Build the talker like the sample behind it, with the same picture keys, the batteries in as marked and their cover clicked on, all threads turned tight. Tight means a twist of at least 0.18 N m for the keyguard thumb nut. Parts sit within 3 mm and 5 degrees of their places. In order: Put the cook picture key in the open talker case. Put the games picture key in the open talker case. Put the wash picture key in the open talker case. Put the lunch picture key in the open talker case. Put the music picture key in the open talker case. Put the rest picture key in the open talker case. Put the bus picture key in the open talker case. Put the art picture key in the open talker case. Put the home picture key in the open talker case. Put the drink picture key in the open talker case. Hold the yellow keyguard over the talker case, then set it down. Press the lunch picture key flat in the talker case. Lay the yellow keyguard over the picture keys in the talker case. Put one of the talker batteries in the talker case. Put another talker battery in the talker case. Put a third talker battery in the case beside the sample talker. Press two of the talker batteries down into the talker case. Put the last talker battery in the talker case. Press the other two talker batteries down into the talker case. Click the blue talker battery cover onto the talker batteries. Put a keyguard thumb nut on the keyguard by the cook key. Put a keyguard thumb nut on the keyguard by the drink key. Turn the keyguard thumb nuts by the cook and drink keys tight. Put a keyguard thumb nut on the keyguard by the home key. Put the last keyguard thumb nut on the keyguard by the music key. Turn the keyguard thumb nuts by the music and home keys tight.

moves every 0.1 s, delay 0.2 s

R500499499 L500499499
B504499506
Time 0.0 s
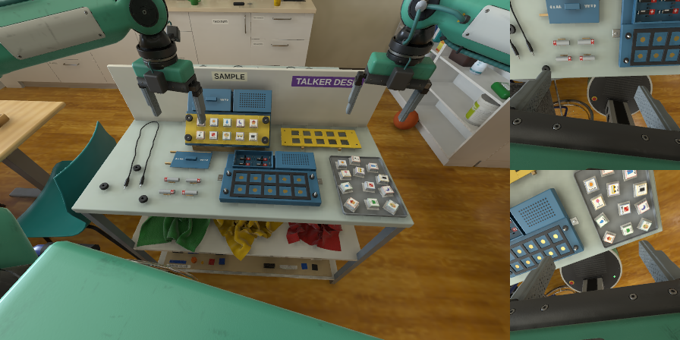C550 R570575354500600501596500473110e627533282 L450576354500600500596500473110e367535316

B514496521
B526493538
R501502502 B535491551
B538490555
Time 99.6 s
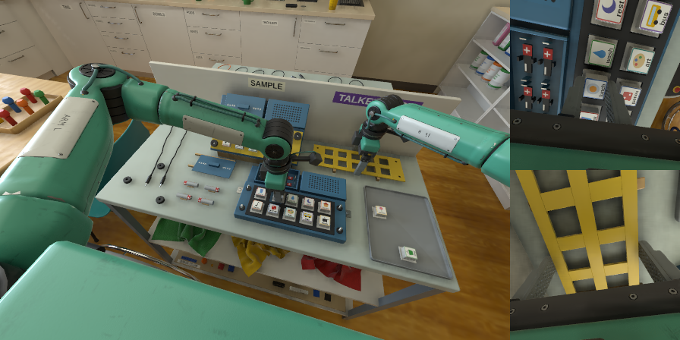C550 R589639374500600500473500404107e623567289 L514630333508600498475500403027e421555347

hold
hold
hold
hold
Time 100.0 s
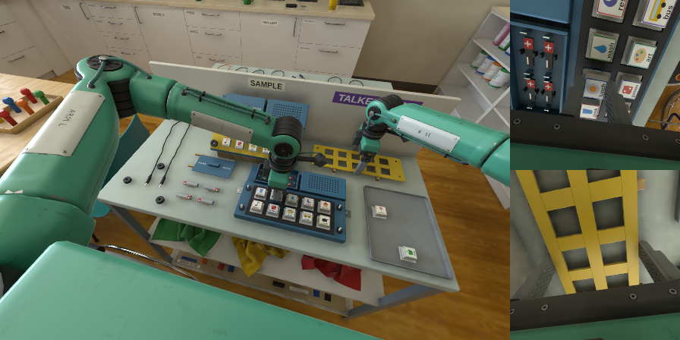C550 R589639374500600500473500404107e623567289 L513629334500600500474500403027e424553347

hold
L499503499
L499507499500501500500
L499509499e502503501
L499507499
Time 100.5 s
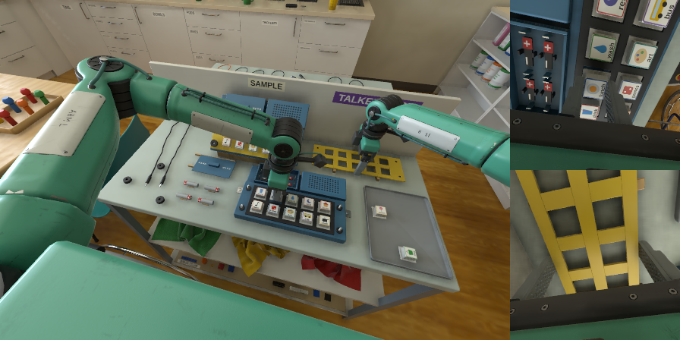C550 R589639374500600500473500404107e623567289 L513631334500600500474500403027e424554347

L500504499
hold
hold
hold
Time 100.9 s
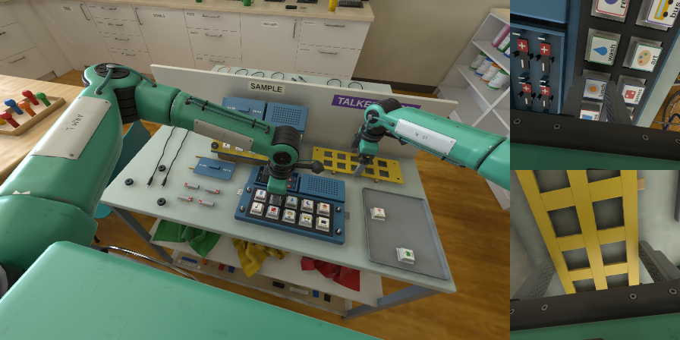C550 R589642374500600500473500404107e623568289 L513636334500600500474500404027e425557347

L499501499500500500510
L499501499500500500509
hold
hold
R499491498 L500491499
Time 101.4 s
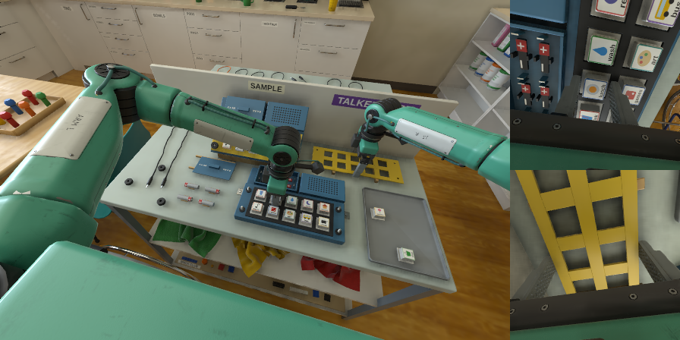C550 R589642374500600500473500404107e623568289 L513636334500600500474500404036e424557347

R498478497 L499478499
R495468489 L490473500
R489466476 L474479501500501500500
R484472463 L460489502500502500490
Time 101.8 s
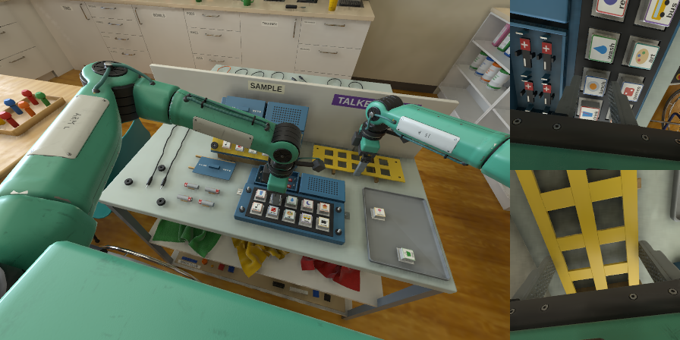C550 R588636373500600500473500404107e625564287 L512630333500600500474500404036e422554346

R479479455 L451497502500502500500e452497487
R477485451499499500500e517493482 L448503503500503500500e449499484
R475488450e514492485 L448504504500503500500e450500481
R472488452 L449503503500503500500
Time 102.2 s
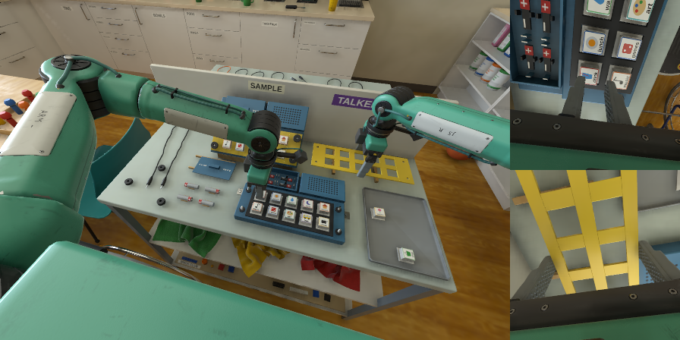C550 R581625358500600501473501404107e633559279 L495626335500600500471500404026e402551342

R467493454 L448504502500503500500
R461496461 L448503503
R455500467 L448503503500502501500
R450504473 L449505504500503501500
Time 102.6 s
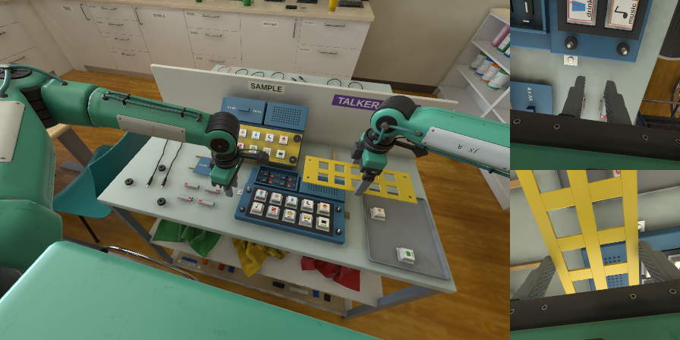C550 R569622339500600501474501404107e636558276 L473629337501600500467501406026e380553331

R449508480 L450508504500503500500e462502465
R448510486 L454510502500502500500
R447511490e467507531 L461510501500502500500
R451511491e465508529 L472509501500502501500
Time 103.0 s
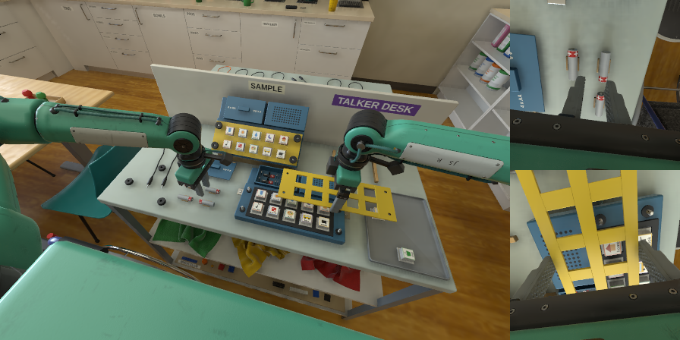C550 R548625329501600500473500404107e627561286 L452632339500600500463500407026e363555315

R457510493e469508524 L482507501
R468508495e474507518 L491503500
R479505496e484504511
R489501497
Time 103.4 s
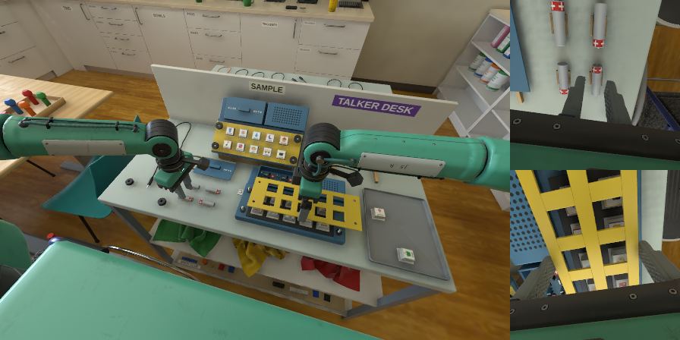C550 R528630327500600500474500404107e614564297 L441636340500600500461500408026e357556308

hold
R500499498 L501499499
hold
hold
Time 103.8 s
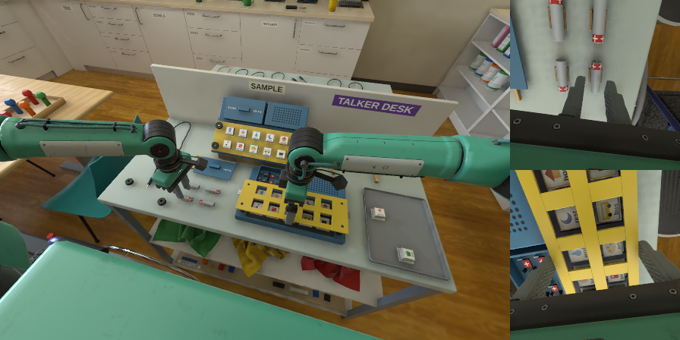C550 R523631326500600500474500404107e611564299 L441636340500600500461500408026e357556308

hold
hold
R502499499
hold
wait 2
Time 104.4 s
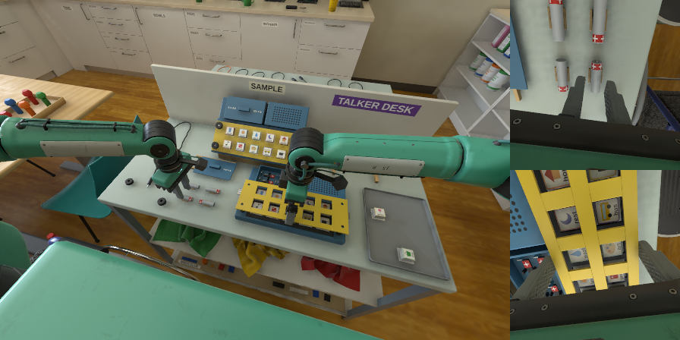C550 R524631326500600500474500404107e612564298 L441636340500600500461500408026e357556308

R501504499 Le500505500
R500509499
R500511499
R500508499
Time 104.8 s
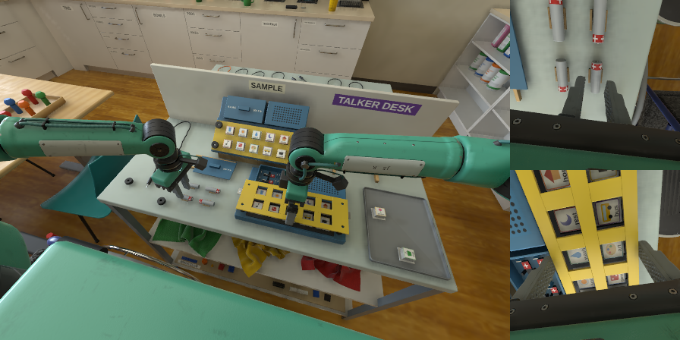C550 R524631326500600500474500404107e612564298 L441634340500600500461500408026e357556308

R501509499
R501508499
R501505499
hold
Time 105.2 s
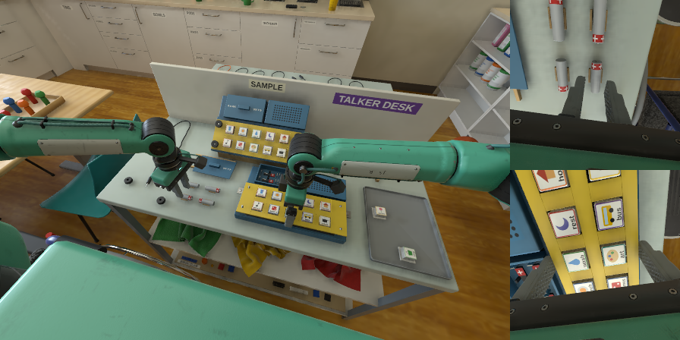C550 R524635326500600500474500404107e611567298 L441634340500600500461500408026e357556308

hold
R501500499500500500510
hold
R501497499
R502486498 L500502499500497500500
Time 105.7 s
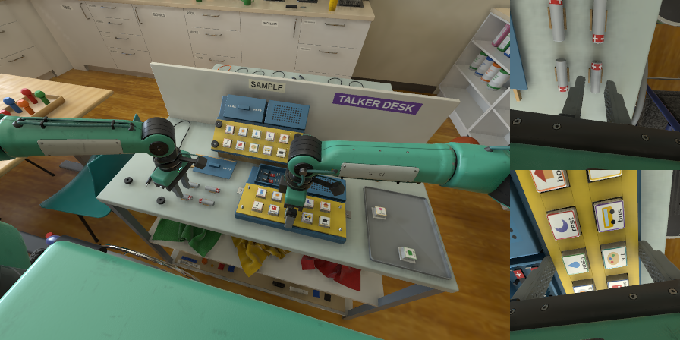C550 R524636326500600500474500404110e612567298 L441634340500600500461500408026e357556308

R506474497 L500505498500494500500
R520471493 L499507498500491500500
R535474488 L499508498501491500500
R544478484 L500511498501494500500
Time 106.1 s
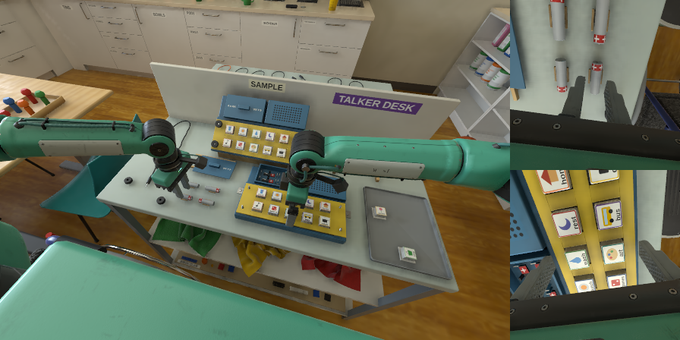C550 R526629325500600501474500404110e616562296 L441636339500600500467500406026e357556308

R547480483 L501513498
R547481483 L500509499
R547481484 L500503500500500500482
R547481484e533487458
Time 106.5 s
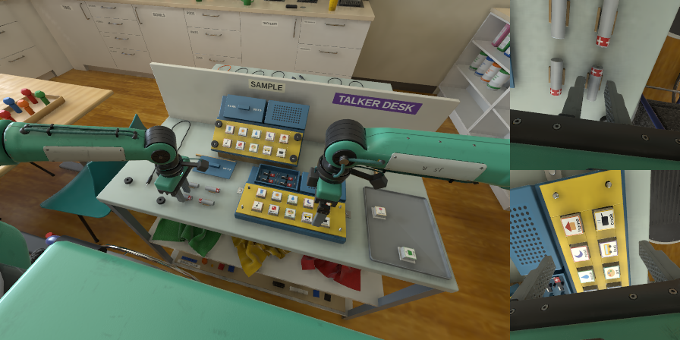C550 R544620319500600501474501404110e632558281 L440641339500600500474500403026e357558309

R547481484
R547481484
R547481484 L501496499
R547481483 L502484499
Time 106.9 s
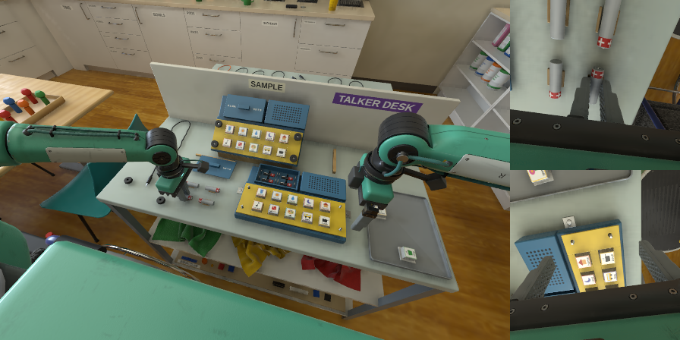C550 R564612313500600501474501404110e645553262 L440641340500600500474500403013e357558309

R547481484 L505471500500500500504
R547481484 L517467503
R547481484 L531471505e523487527
R547482484 L544482509e535488539
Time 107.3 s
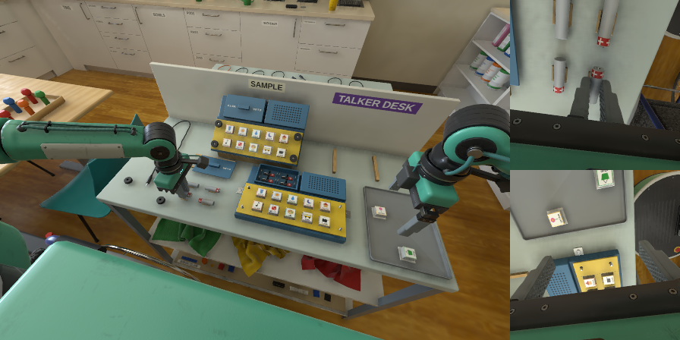C550 R584604306500600501474501404110e654552240 L442633340500600500474500403013e358556310

R546482485 L552493511e544492544
R540484487 L555499511e551495544
R533486489 L556499511
R522490491 L555500511
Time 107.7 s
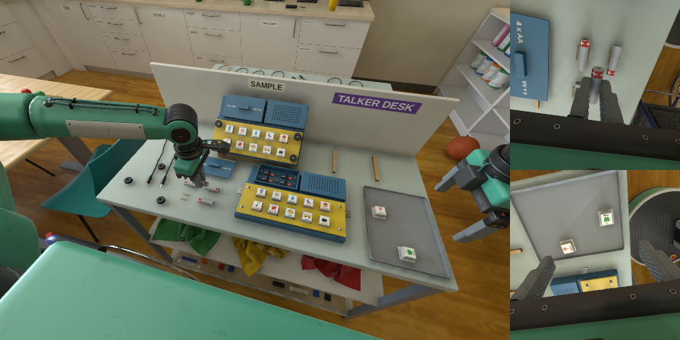C550 R603596299500600500474500404110e657552222 L461627344500600500474500403013e375552327

R513494494 L554500511
R505497497 L554499511
R501498499 L553499511e553499522
L548500510
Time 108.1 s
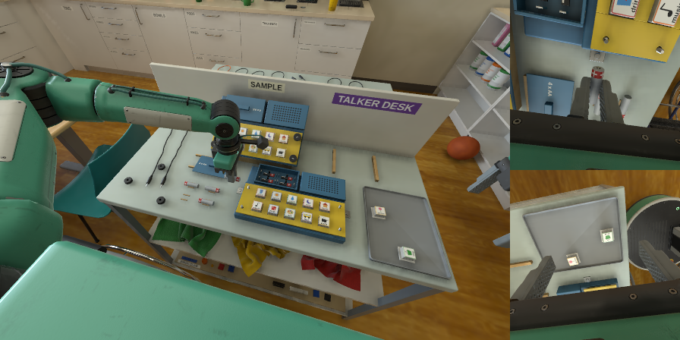C550 R612593296500600500474500404110e657553216 L485628349500600500474500403013e398552340

R499499499 L541501508
L528503505
L515503503
L505502501
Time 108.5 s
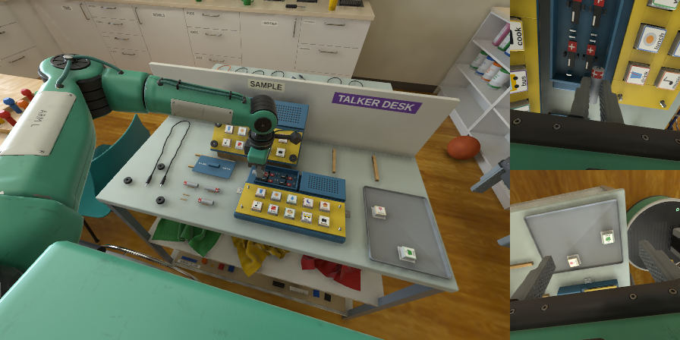C550 R612593296500600500474500404110e656553215 L504628352500600500474500403013e415553346

hold
hold
L499499499
hold
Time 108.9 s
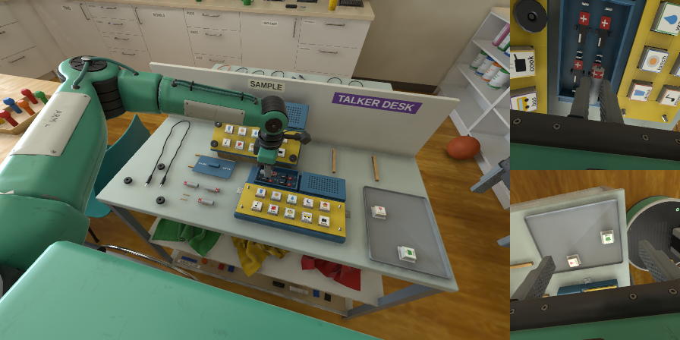C550 R612593296500600500474500404110e657553216 L507629353500600500474500403013e417553346

hold
R498499500
R497498500 L498499500
hold
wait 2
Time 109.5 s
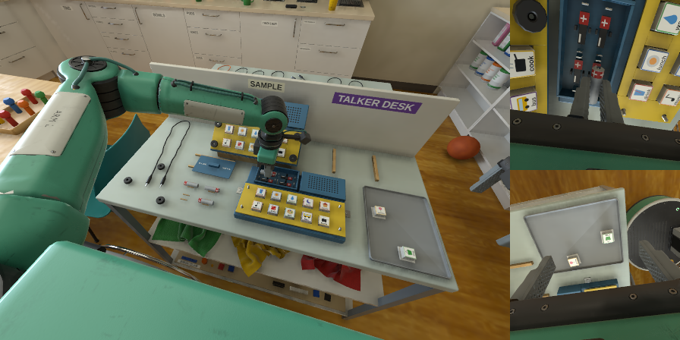C550 R612593296500600500473500404110e657553216 L507629353500600500474500403013e416553346

L498507499
L497514499
L498515499
L499511499
L499510499
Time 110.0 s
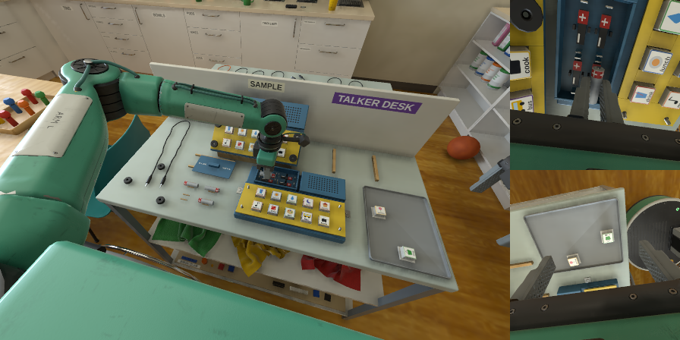C550 R612593296500600500473500404110e657553216 L506633353500600500474500403013e416556346

L499509499e503503501
hold
L499505499
hold
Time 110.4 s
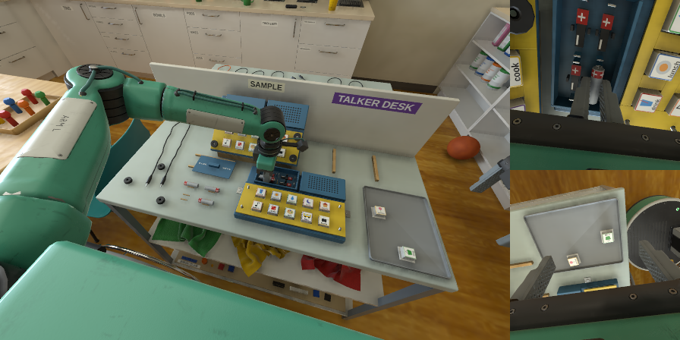C550 R612593296500600500473500404110e657553216 L507636354500600500474500403013e417557347

hold
L499504499500500500510
L499504499500500500505
hold
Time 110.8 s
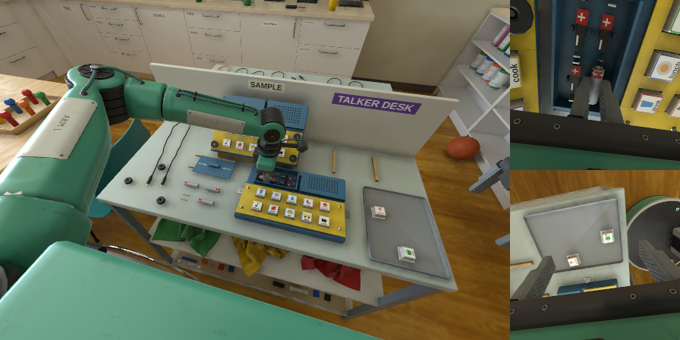C550 R612593296500600500474500404110e657553216 L507636354500600500474500403018e417557347

hold
L498502499
L496490499
L490478498
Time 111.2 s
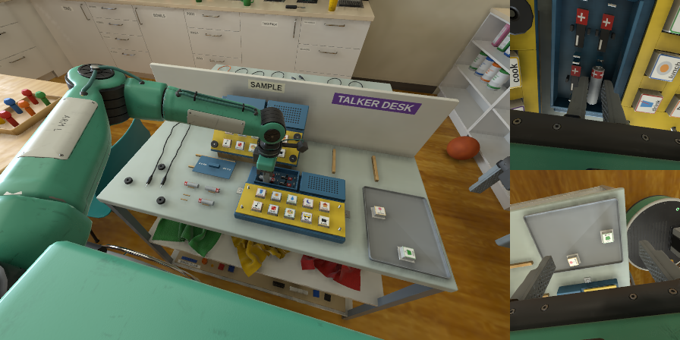C550 R612593296500600500474500404110e657553216 L506636354500600500474500403018e417557347

L474477495
L457486492500500500508
L447494491e453494484
L445499491e451495480
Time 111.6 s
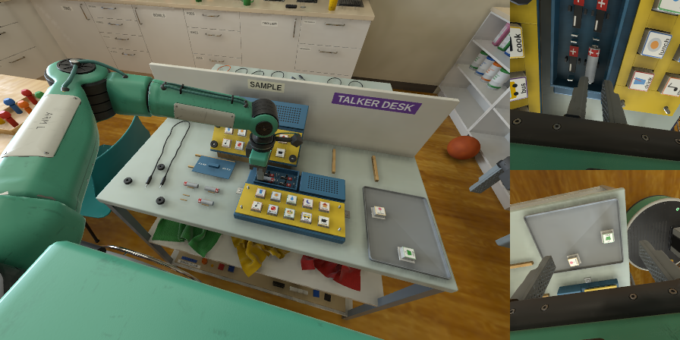C550 R611593296500600500473500404110e656553216 L496629352500600500474500403019e406553344

L445503491
L447506491
L453507492
L461510493
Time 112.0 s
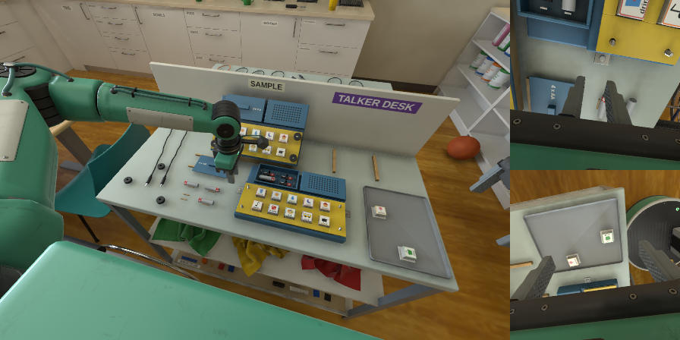C550 R612592296500600500474500404110e657553216 L474630348500600501474501403026e384553334

L473509495
L484506497
L493503499
hold
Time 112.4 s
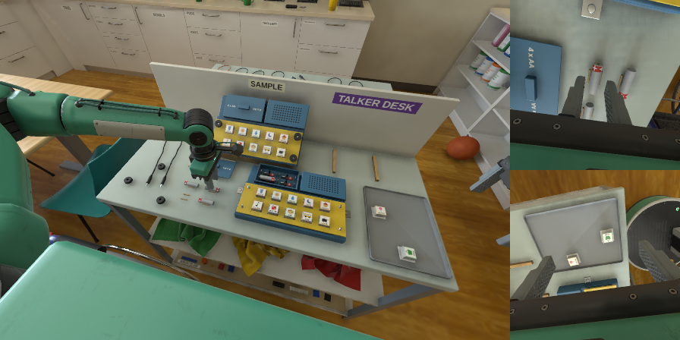C550 R612592296500600500474500404110e657553216 L462633347500600500474500403026e374555326

hold
hold
L500507499
L500514499e505502504
L500517499e505505504
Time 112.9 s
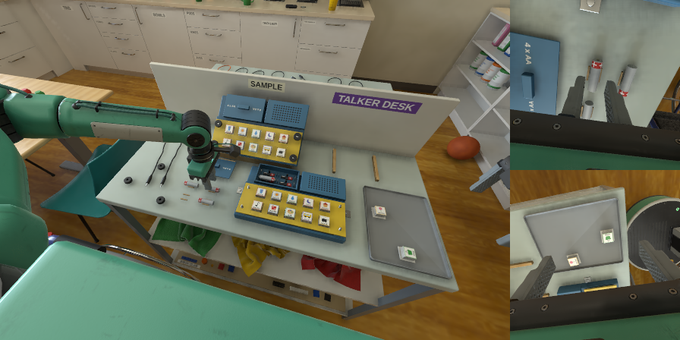C550 R612592296500600500474500404110e657553216 L461634347500600500474500403026e374556326

Re500498501 L500514500e504505502
L499509499
hold
hold
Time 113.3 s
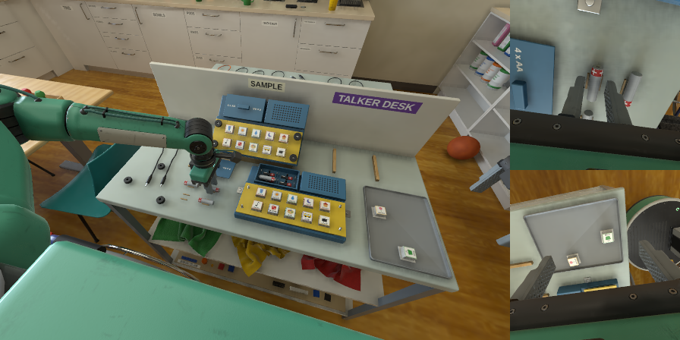C550 R612592296500600500474500404110e657552216 L461641347500600500474500403026e375557327

L500499499500501500482
hold
hold
hold
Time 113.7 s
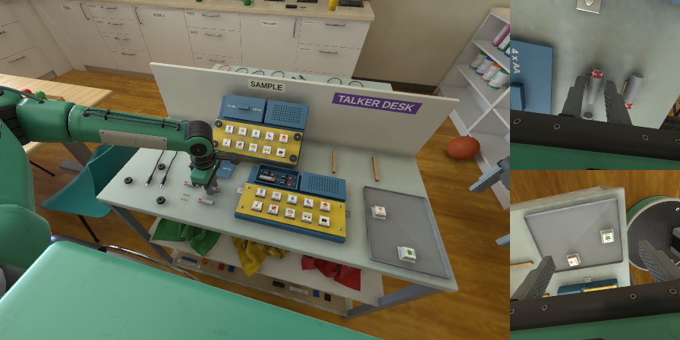C550 R612593296500600500474500404110e657552216 L461641347500600500473500404014e375557327

L500498499
L501486499
L503474500
L513468500
L525470500
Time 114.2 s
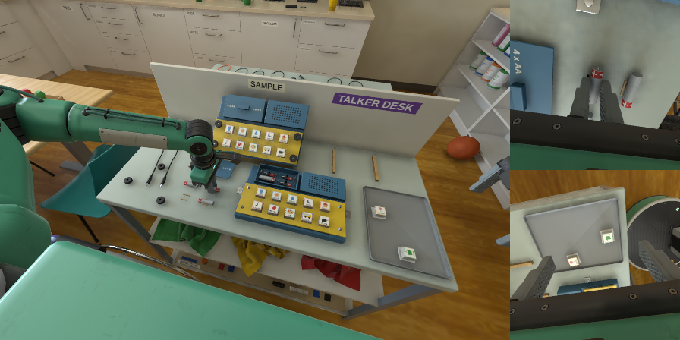C550 R612593296500600500474500404110e657552216 L462638347500600500473500404013e375555327

L538481501e534489523
L547491502500499500500
L552497502
L552499502
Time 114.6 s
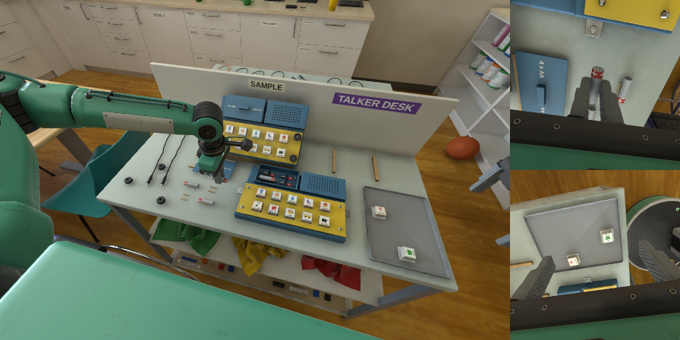C550 R612593296500600500473500404110e657552216 L474628347499600500473500404013e388552335

L551500502e551501521
L551499502e551500517
Re500502502 L551499502e549501514
L549499502e548502511
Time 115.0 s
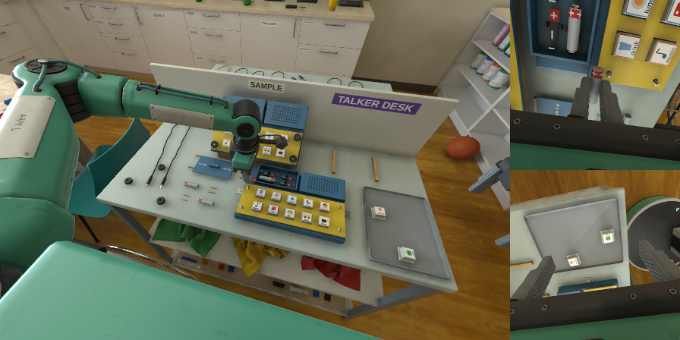C550 R612593296500600500474500404110e657553216 L496628348499600500474500403013e409552344

L543499501
L535503500
L523503501
L513503500
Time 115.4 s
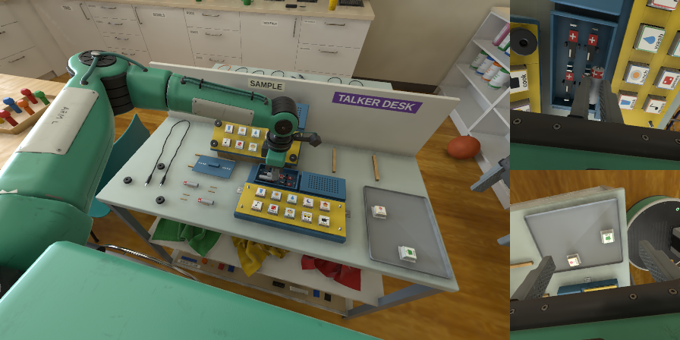C550 R611592296500600500473500404110e656552216 L516627349499600500474499403013e427552348

L505502500
hold
hold
hold
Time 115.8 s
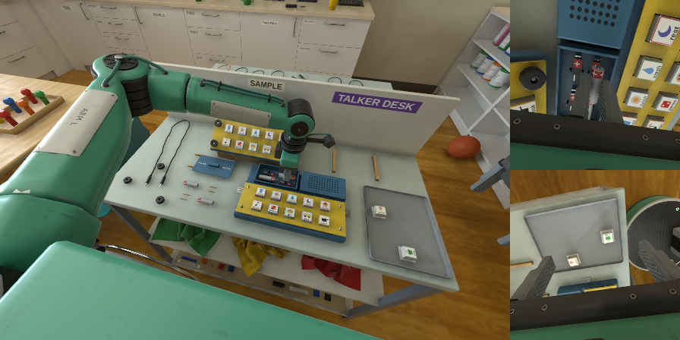C550 R611592296500600500473500404110e656552216 L522629349500600500474500403013e431553348

L498506500
L498513500500501500500
L498515500
L499512499
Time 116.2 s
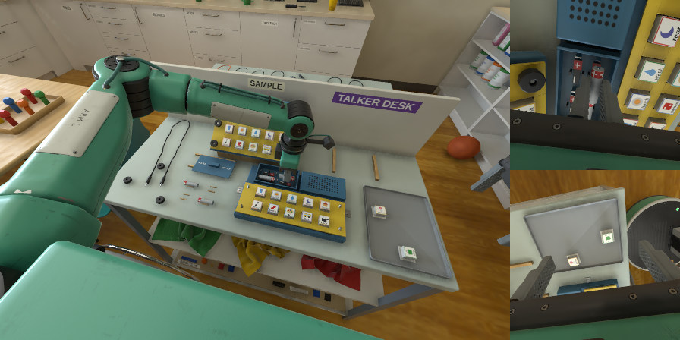C550 R611592296500600500474500404110e656552216 L521631349500600500473500404013e431555348

L499510499
L499508499
L499506499
hold
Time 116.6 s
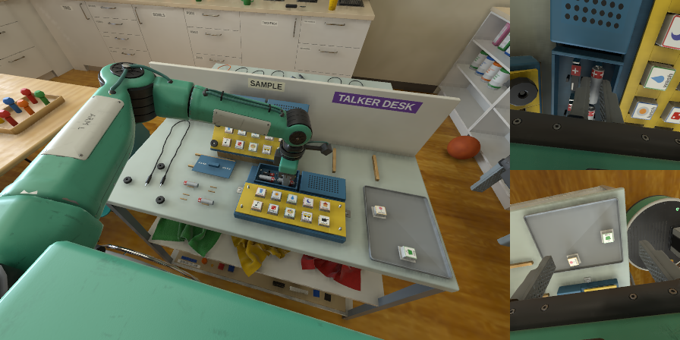C550 R612592296500600500474500404110e657552216 L521636349500600500473500404013e432557348

hold
L499504499500500500510
L499504499500500500505
hold
hold
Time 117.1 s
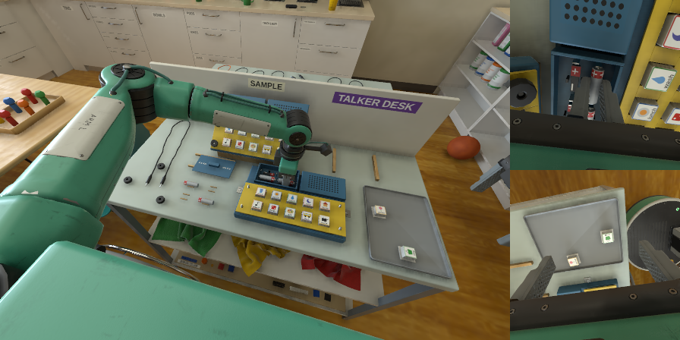C550 R612592296500600500474500404110e657552216 L522635350500600500473500404023e432557348

L498497499
L496485498e496490500
Re500499501 L485477496e484484499
L467480492e467485496
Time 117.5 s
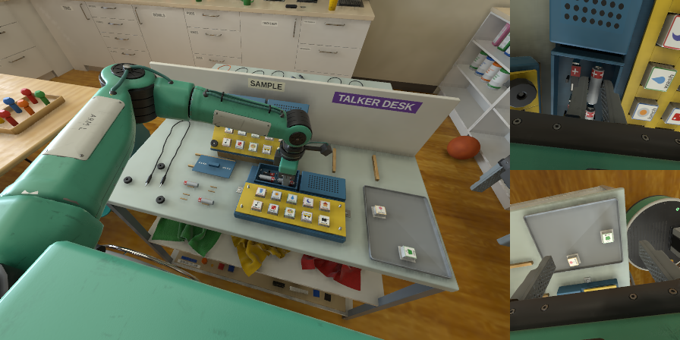C550 R612592296500600500473500404110e656551216 L521635349499600500473500404018e431556348

Re500504502 L454491488500500500508
L449494488
L448497487
L448500487
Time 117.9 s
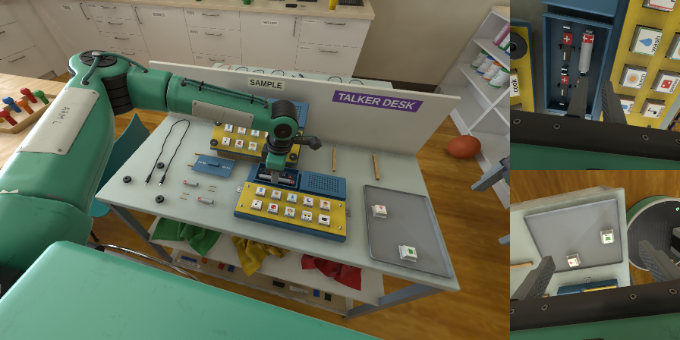C550 R611592296500600500473500404110e656551216 L507628346500600500473500404026e414551346

L449499487
L448500487
L448502487
L448505487
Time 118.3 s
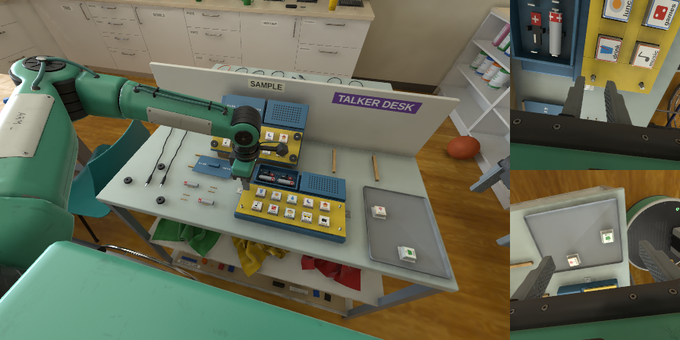C550 R612592296500600500474500404110e657552216 L485628341500600501473501404026e392552338

L453507488e457504472
L460510490e466503475
L471509493500499500500e477502481
L481507495e485504487
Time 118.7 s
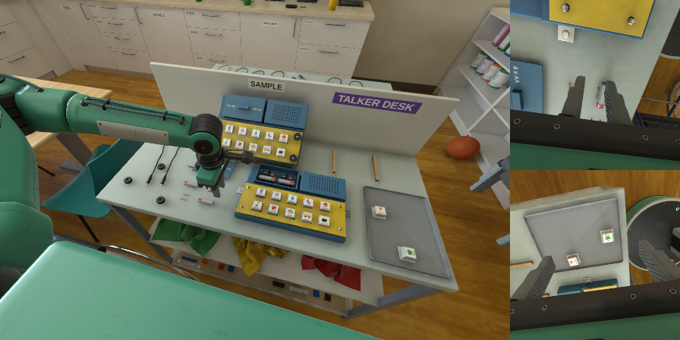C550 R612592296500600500474500404110e657552216 L465631336500600501473501404026e374553326

L490504497
hold
hold
hold
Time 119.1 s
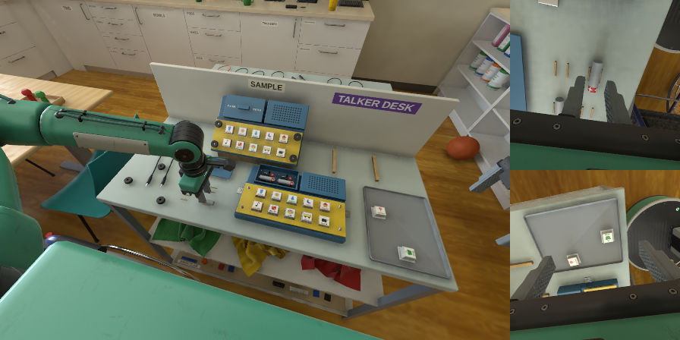C550 R612593296500600500474500404110e657552216 L458634335500600500474500403026e369555322

hold
L499506500
L499514500
L499517499
L500515499
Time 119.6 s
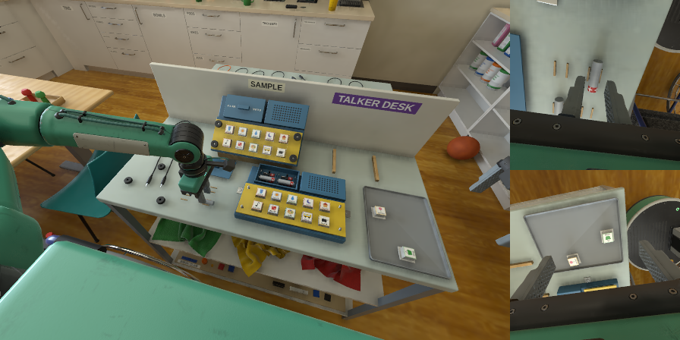C550 R612593296500600500474500404110e657552216 L458636335500600500474500403026e370556323

L500508499
L499503499500500500482
hold
hold
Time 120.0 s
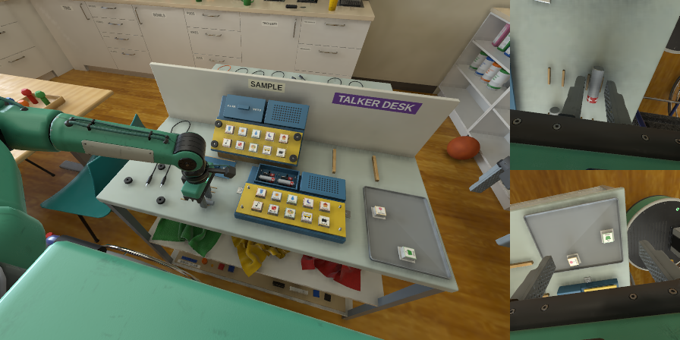C550 R612593296500600500474500404110e657552216 L458641335500600500474500403026e370558323

L500499499
L500497499
L501485500
L503473501500499500500
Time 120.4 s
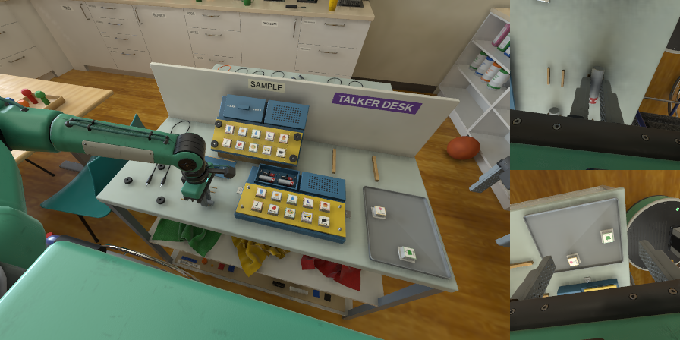C550 R612593296500600500474500404110e657552216 L458641335500600500474500403013e370558323

L507470503500493500500e503485503
L511475505500485500500
L514483507500475500500
L515490508500467500500
